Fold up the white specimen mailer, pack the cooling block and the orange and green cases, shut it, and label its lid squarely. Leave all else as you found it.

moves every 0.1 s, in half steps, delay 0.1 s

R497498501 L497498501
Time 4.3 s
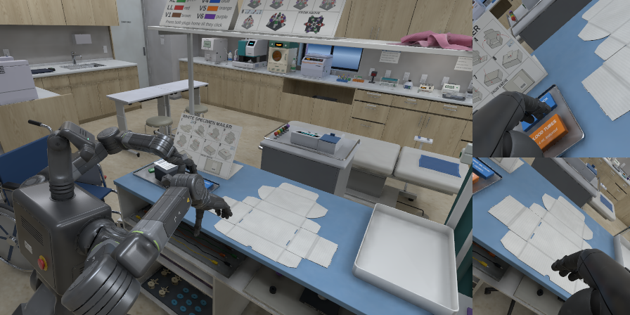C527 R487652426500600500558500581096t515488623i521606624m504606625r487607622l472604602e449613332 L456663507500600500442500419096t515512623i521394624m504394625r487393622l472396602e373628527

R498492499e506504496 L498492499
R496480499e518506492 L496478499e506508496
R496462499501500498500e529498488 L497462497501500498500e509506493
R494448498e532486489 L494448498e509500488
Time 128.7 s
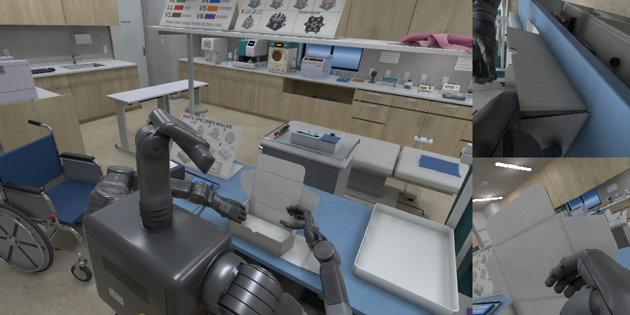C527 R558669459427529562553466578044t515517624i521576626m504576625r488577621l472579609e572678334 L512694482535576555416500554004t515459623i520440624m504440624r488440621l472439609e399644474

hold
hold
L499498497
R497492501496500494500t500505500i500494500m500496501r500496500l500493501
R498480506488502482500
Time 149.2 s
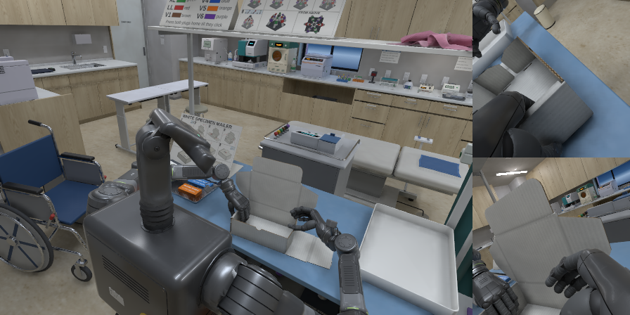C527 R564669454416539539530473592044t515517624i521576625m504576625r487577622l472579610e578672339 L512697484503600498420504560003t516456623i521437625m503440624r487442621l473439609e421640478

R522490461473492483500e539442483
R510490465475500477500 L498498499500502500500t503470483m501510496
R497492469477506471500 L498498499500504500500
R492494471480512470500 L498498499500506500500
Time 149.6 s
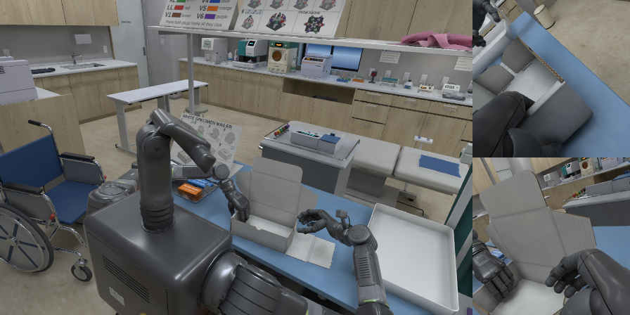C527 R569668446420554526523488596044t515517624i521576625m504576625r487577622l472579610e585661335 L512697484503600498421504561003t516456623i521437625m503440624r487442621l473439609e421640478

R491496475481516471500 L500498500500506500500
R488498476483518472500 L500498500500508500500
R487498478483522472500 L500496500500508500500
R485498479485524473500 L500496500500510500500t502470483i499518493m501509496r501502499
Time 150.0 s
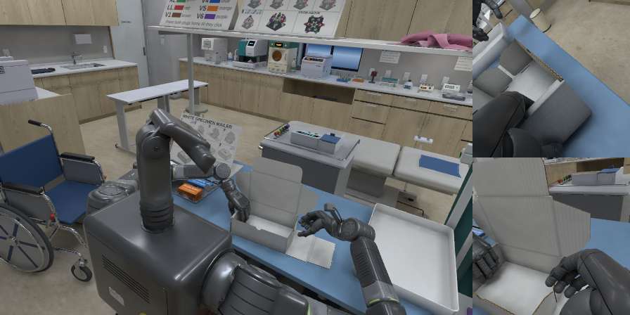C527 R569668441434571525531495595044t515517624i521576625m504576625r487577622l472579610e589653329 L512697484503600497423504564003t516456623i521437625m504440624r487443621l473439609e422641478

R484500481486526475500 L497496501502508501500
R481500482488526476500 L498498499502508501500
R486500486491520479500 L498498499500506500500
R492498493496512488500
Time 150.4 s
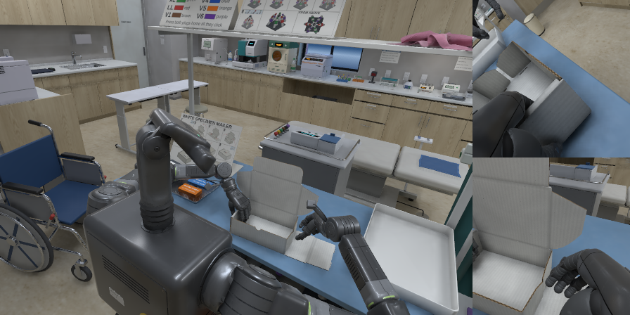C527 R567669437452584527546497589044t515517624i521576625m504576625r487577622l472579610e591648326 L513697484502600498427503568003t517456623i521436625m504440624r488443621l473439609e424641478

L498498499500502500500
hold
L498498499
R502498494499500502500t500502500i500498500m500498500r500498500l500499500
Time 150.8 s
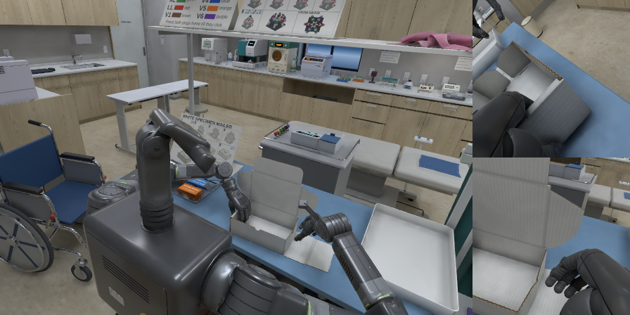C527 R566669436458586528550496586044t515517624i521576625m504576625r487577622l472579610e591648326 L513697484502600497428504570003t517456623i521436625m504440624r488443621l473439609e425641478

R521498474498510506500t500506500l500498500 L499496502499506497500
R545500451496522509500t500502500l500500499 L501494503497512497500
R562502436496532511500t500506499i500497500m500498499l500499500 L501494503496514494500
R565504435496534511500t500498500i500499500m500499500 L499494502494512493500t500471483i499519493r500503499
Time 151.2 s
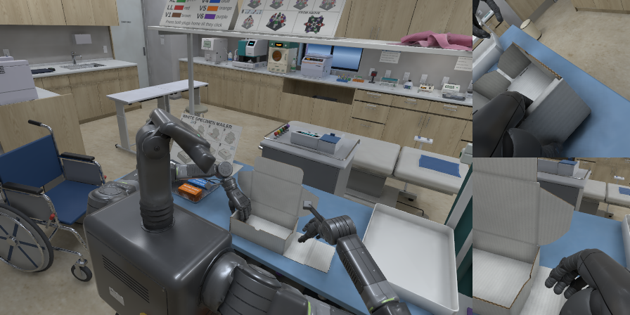C527 R572669431458585531558500581038t515521624i521574625m504574625r487575622l472578609e591644317 L513697484504600496432506573003t517456623i521437625m504440624r488443621l473439609e427641478

R559508439496536509500m500501500l500499500 L497494503492506493500
R553512444498538506500i500501500m500501500 L497496503490502492500
R545524451500538500500 L495498502488500491500
R539538457500538496500 L494496504487500488500
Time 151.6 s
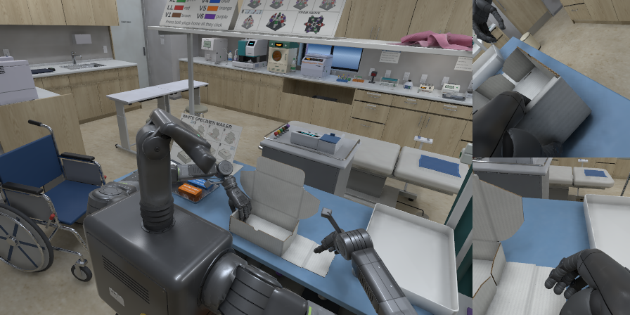C527 R583671421460584538574505567039t515520624i521574625m504575625r487575622l473577609e589638307 L513696485508599491435512575003t517456622i521436625m504440624r488443621l473439609e427643478

R530560462500536494500 L492496503486500488500
R523566468501534492500 L492498503487500488500
R512548481501522492500 L495498502490500492500
R503520493
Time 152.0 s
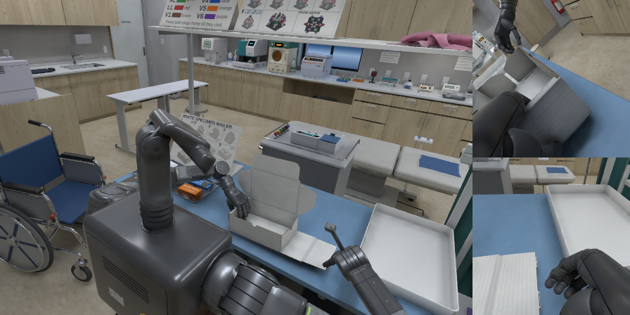C527 R590681414473584546588502548040t515519624i521574625m504574625r487575622l473577609e587635301 L512696485514597483436522573003t516456622i521436625m504440625r488443621l473439609e426645477

R498502499501502498500 L497496501499500497500
hold
hold
L498498499
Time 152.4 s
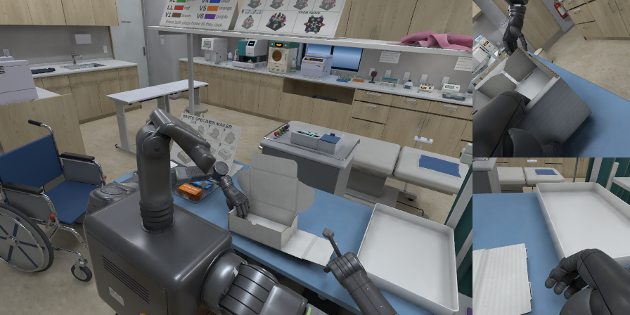C527 R591684413477585548590500544040t515519624i521574625m504574625r487575622l473577609e587636301 L512696485516597481436525573003t516456622i521436625m504440625r488443621l473439609e426646477

Lt500472484i500520492r500502499
hold
R496496500
Li498519492m500510495r500505498
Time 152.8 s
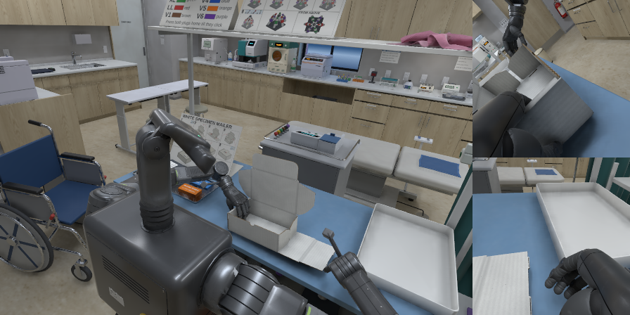C527 R591684413477585548590500544040t515519624i521574625m504574625r487575622l472577609e587636301 L512696485516597481436525573003t516456622i522437625m504439625r488441621l473439609e426646477

hold
hold
R489508489500504500500
R480520479500508500500
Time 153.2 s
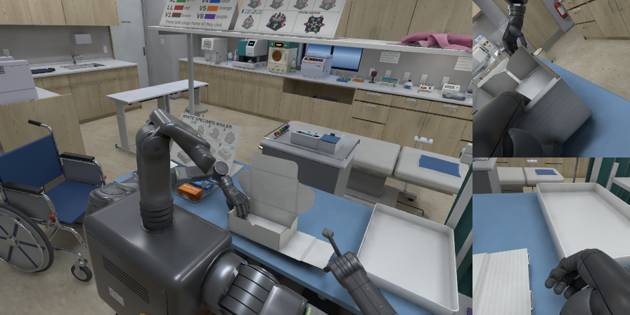C527 R591684413477585548590500544040t515519624i521574625m504574625r487575622l473577609e587636301 L512696485516597481436525573003t516456622i521437625m504440624r487442621l473439609e426646477

R474530474500510500500
R474534479500508500500
R475534492
R475532507500502500500e500528515
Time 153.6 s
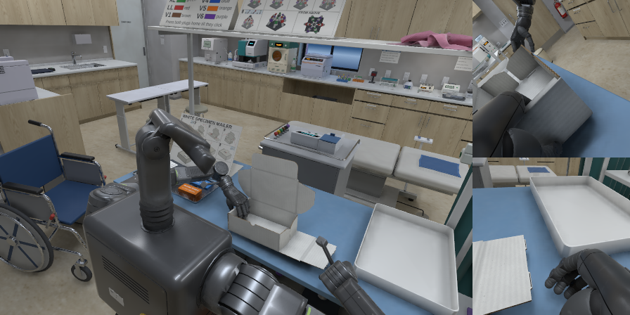C527 R587690409480585549592500538040t515519624i521574625m504574625r487575622l472577609e586636299 L512696485516597481436525573003t516456622i521437625m504440624r487442621l473439609e426646477

R470520520
R468506526 Lt500472485r501504499
R473496519
R484490509 L498498499502500501500
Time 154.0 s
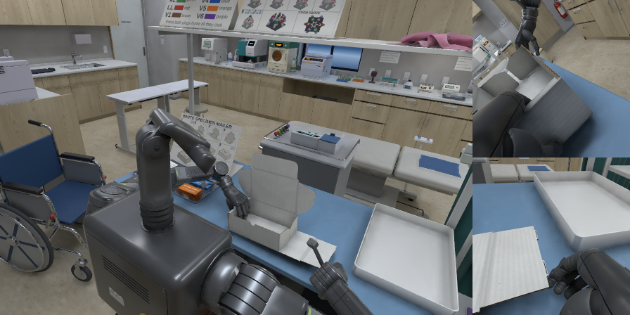C527 R581694413480585549593500538040t515519624i521574625m504574625r487575622l473577609e586642302 L512696485516597481436525573003t516456622i521437625m504440624r487442621l473439609e426646477

R489482506 L500500496512500509500r501502499e502482505
R486474507 L503504493521498517500
R483470510 L506504491523498518500
R483472510498498499500 L505504493518498514500r500504498
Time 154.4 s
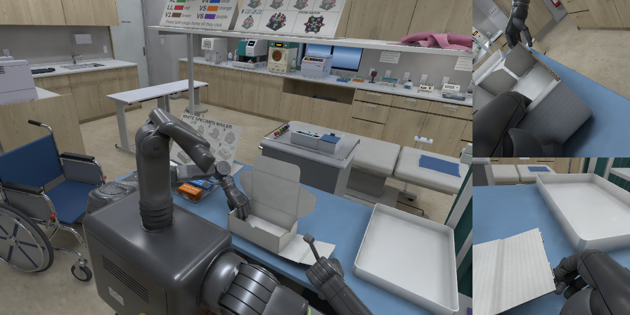C527 R579690414480585549593500538040t515519624i521575625m504574625r487575622l472577609e586644305 L513697485509599490434514574003t516456623i521437624m504440624r488442621l473439609e427643477

R484472513494498498500 L501502496512500509500
R484472513493496497500 L501500498507500505500
R483464515491494496500 L499500497503500503500
R483462517489492496500
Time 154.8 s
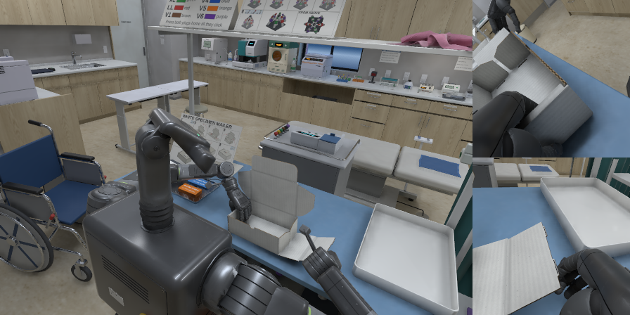C527 R577685417480586546592500539040t515519624i521575625m504574625r487575622l472577609e587646308 L513697485503600497434504575003t516457623i521438624m504440624r488443621l473439609e428641478

R488470513491492494500
R493486506 Lt500469483i499517494r500502500
Ri501499501
hold
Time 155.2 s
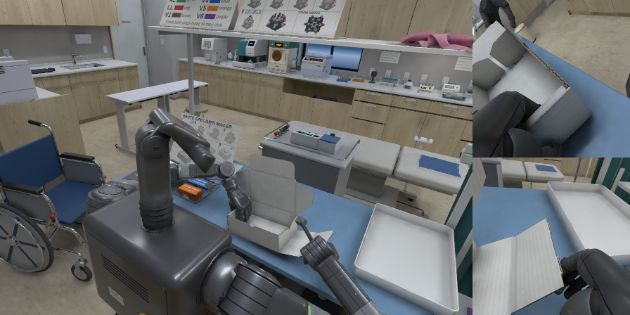C527 R575681418481589541590500543040t515519624i521575625m504574625r487575622l473577609e588647313 L513697485503600497434504575003t515458623i520438624m504441624r488443621l473439609e428641478

L498500499r500501500
hold
R497498501 L500500500503500503500
R499496502498498499500 L501500498509500510500
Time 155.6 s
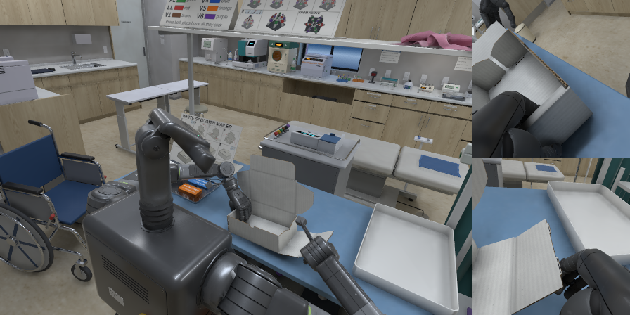C527 R575681418481589542590500543040t515519624i521575626m504574625r487575622l473577609e588647313 L513697485502600497434504575003t515457623i520438624m504441624r487443621l473439609e428641478

R500494504i500499499 L501500496513500516500m501508497r501500500
R504494506498496499500 L501500496515500517500
R504494506 L501500496515500517500
R505494504498496499500 L501500496516502519500r500501499
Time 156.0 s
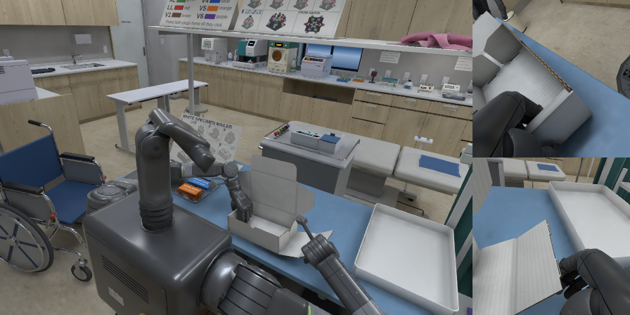C527 R576681419480589540590500545040t515519624i521573625m504574625r487575622l473577609e589647314 L513697484492600505434491574004t515458623i520438624m504441624r488443621l473439609e431638478

R501494503 L501500498513502516500
hold
Lt501468482i501516494r500502499
Ri500501500
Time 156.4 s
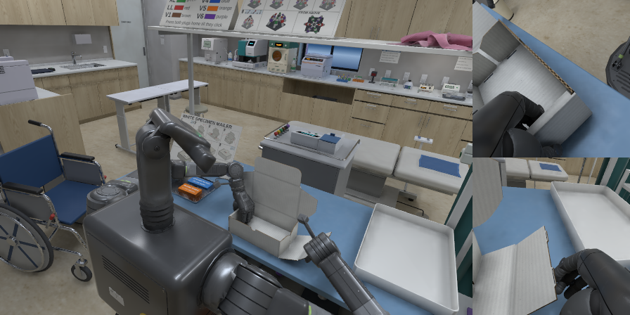C527 R576680420480590539589500545040t515519624i521574625m504574625r487575622l473577609e589647314 L514697484485598510435482574004t515458624i520438624m504441624r488443621l473439609e434636478

hold
R497494501499498497500t500497500i499504500m500503500r500503500l500503500
R488478513491490494500t500495500i499507500m500505500r500505500l500505500 L498500499501500503500
R479458526487482490500 L498500499503500503500
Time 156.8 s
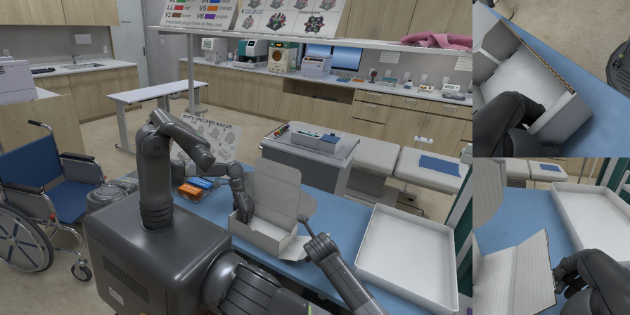C527 R576680420480590538589500546043t515518624i520576625m504576625r487577622l473579609e589647315 L514697484485598510435482574003t516458624i522439624m505441624r488444620l473439609e434636478

R471448536483474489500i501505500
R467452539485470490500t500497500i501504500m500502500r500502500l500502500 L498500499503502503500
R464458537488468491500t500495500i501507500m500505500r500505500l500503500 L496500499503502503500e508490501
R463464535492466493500t500495500l500503500 L496500499503500503500
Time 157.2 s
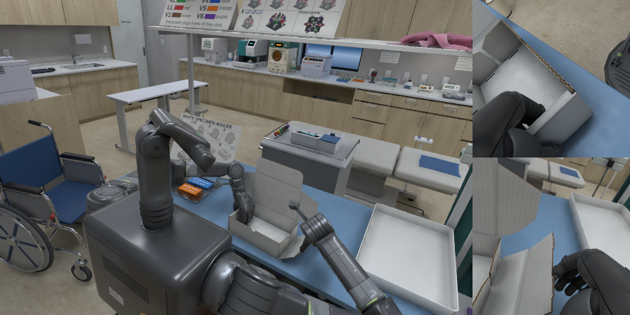C527 R571671426481595526580499561053t515513624i520583625m504580625r487581622l473583609e591648326 L514697484483598512435480574003t516458624i522439624m505441624r488444620l473439609e435635478

R463470533495466496500i501504500l500503500 L496500499503500503500
R463476533497464497500l500502500
R463482533497464497500
R463486533497464497500t500497500i501502500m500503500r500503500l500503500
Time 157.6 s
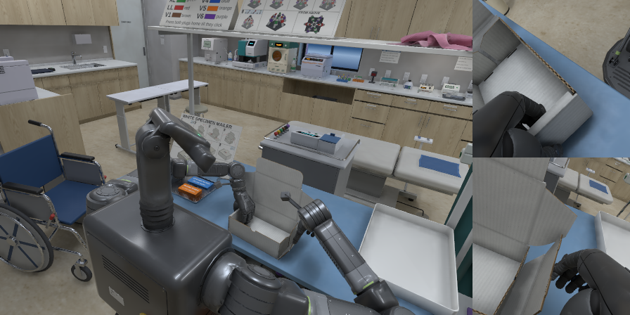C527 R564666433479596517561499579062t515509624i521588625m504584625r487585622l472587609e591648338 L514697484482598513435478573004t516458624i522439624m505441624r488444620l473439609e436634478

R463492533497462497500t500495500i501505500m500505500r500505500l500505499 Lt501467481i499515495m500507497r500501500
R463498535498460495500
R462504536498458495500
R466506536498458495500t500498500i500502500m500502500r500502500l500501500
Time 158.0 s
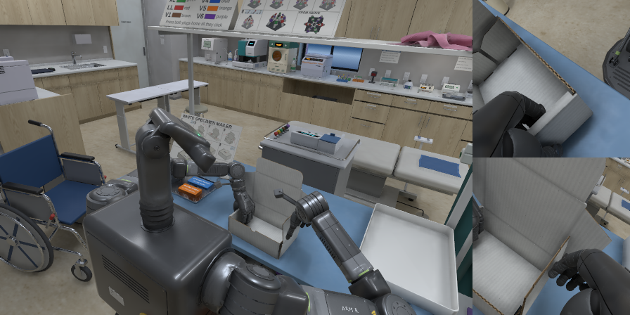C527 R558665438478597510542500591070t515505624i522592625m504589625r487589622l473591608e591648344 L514697484482598513435478573004t516458624i521439624m504441624r488444621l473439609e436634478

R475508531499458493500t500494500i500506500m500506500r500506500l500504499
R481510525499458493500t500495500
R487518523499458493500i501506500l500503499
R492524520499458493500
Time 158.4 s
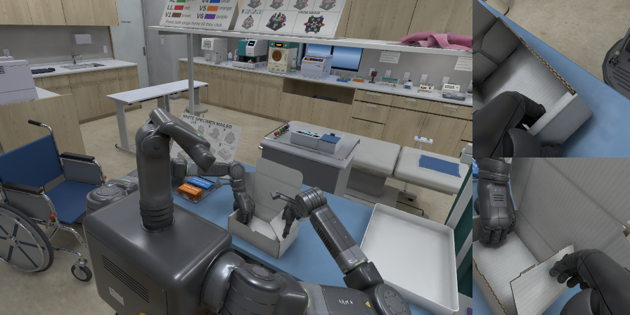C527 R553668443481598503515500599080t515500624i521596625m504594625r487595622l473594607e590649350 L513697484482598513435478573004t516458624i521439624m504441624r488444621l473439609e436634478

R497528518501460492500
R500530517501460492500i501501499
R503532514501458492500
R504532512501458492500i501500499
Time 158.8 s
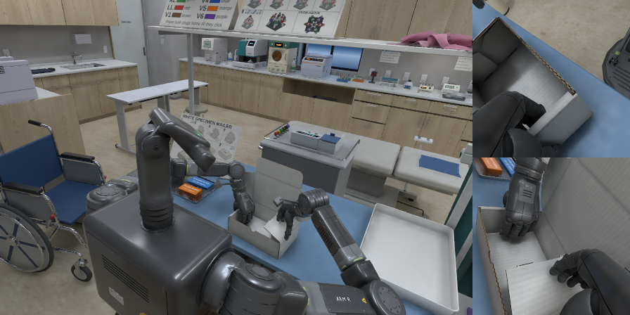C527 R553673447486599499488500599081t515500624i521597625m504595625r487595622l472596607e589650353 L513697484482598513435479573004t516458624i521439624m504441624r488444621l473439609e436634478

R504532510501458492500i501499500e497502514 L498502499500500500500
R507532509503458493500t500504500i500495500m500497500r500497500l500498501e496502516 L498502499499500497500
R507530509504460491500i499495501m500498501r500495500l500496502 L497500501497500497500
R508530507504460489500t501517500i499489501m500495500 L497500501498502495500
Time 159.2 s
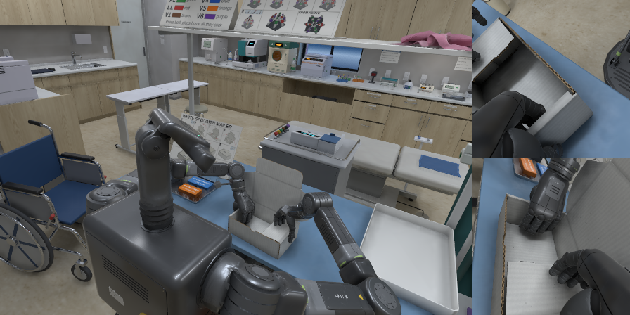C527 R555679449491600497461499592076t515501624i522594625m504591625r487593622l472595607e588650356 L513697484483598512435480573003t516458624i521439624m504441624r488444621l473439609e435634478

R509530506504460489500t501531498i499483501m500491500 L497500501496500494500
R512528503506460490500t501528497i500484500m500491500r500493500l500493501 L498500499496500494500
R514528501505460493500t502530492i500480497m501485499r500490500l500490501 L498500499494500493500
R514528501503460497500t501516495i500489498m501488499r500489500l500490500 L498500499495502491500
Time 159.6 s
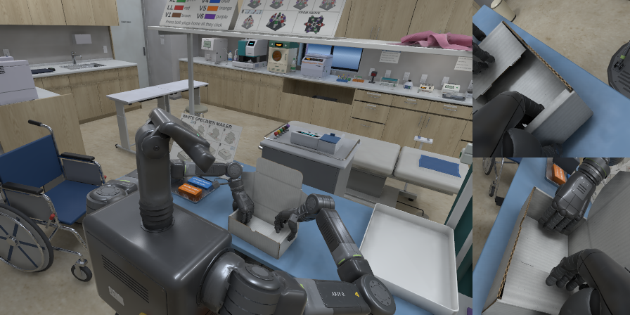C527 R557685451499600500438499578040t516526623i521578626m504584625r487586622l473587609e586652359 L513697484487599509434485574003t516458623i522438624m504441624r488443621l473439609e434635479

R514526503501460498500t500510497i500491498m500489499r500490500l500491500 L498500499493500491500
R511524504501462498500t499501500i500496499m500496500r500490500l500491500 L498500499495500491500
R507516503500472500500t499498501i500498500m500496500r500491500l500491500 L498500499496500494500
Rt499496502i500500501m500498501r500493500l500493500
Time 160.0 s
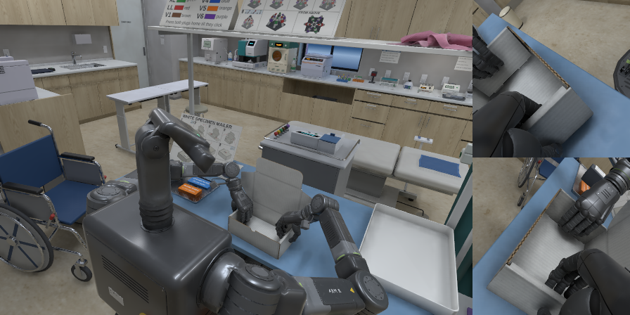C527 R560690451499600501419499558025t516531622i521570624m504572624r487571622l473573609e584653364 L513697485493600505434492574003t516457623i522438624m504440624r488443621l473439609e431637478

Rt499496502
Rt500496501r500498500
Rt500489501i500506500m500506500r500510500l500509500
Rt500487500i500510500m500511500r501512499l500511500
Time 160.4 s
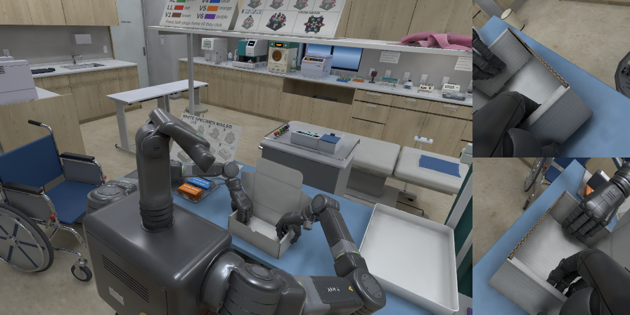C527 R560690451499600501418499557030t515527624i521572625m504571625r487569622l473570609e584653364 L513697485493600505434492575003t516457623i522438625m504440624r488443621l473439609e431638478

Rt500489500i500510500m500511500r501512499l500510500
Rt500495500i500506500m500507500r500504500
hold
Rr500499500
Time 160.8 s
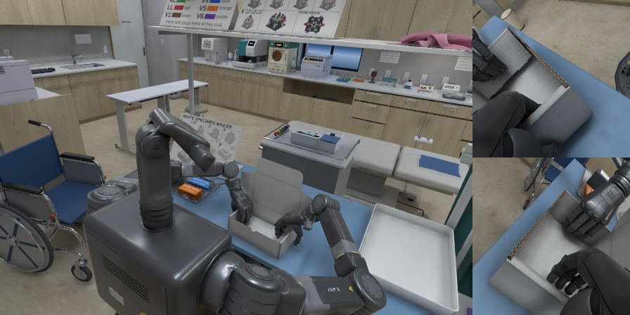C527 R560690451499600501418499557054t515514624i521584625m504584625r488581622l473582609e584653364 L513697485493600505434492575003t516457623i522438625m504440624r488443621l473439609e431638478

Ri500498500m500497500r500499500
R498500499499500497500t500504500i500501500m500498500r500497500l500498500
R493510497495496491500t500505500i500500501m500501500r500495500l500496500
R489520496490492483500m500501500r500495500l500496500
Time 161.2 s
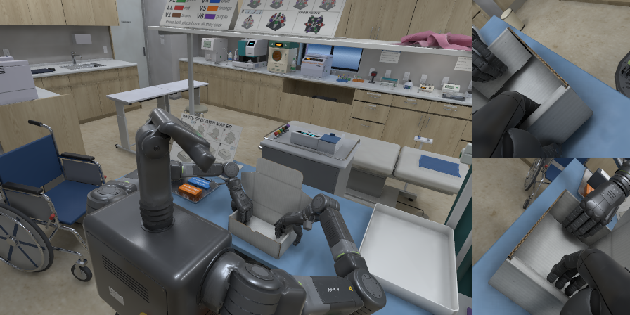C527 R560690451500600500418500557052t515516624i521584625m504583625r488579622l473580609e584653364 L513697485493600505434492575003t516457623i522438625m504440624r488443621l473439609e431638478

R485526494488490482500t500503500r500501500l500496500
R486522497489492485500t500503500i500501499l500496500
R491514496493494491500i500502499l500496500
R497504497498496495500t500503500l500496500
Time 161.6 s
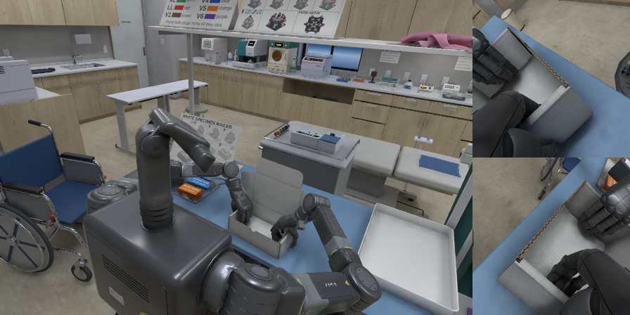C527 R558695451511599493416513552049t516520624i521585625m504584625r487579622l473575609e583652367 L513697485493600505434492575003t516457623i522438625m504440624r488443621l473439609e431638478

R499500497l500496500
R499500497500498500500t499502500l500495500
R501500498t499502500l500495500
Rt500502500l500495500
